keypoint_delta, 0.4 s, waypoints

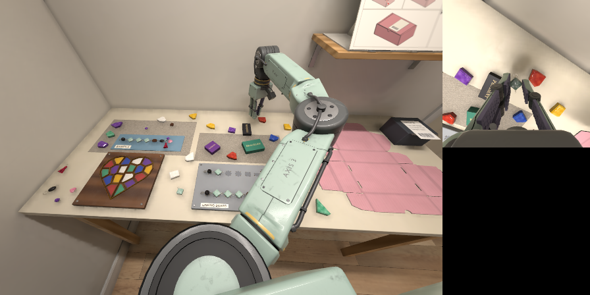R 167 447 620, 0 100 0, 89 0 46, 22. Base. Head -11 49. Camera 1290, 0 75 66, 100 0 0

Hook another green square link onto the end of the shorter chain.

R499500500505501503497501499 B489513457 E500500
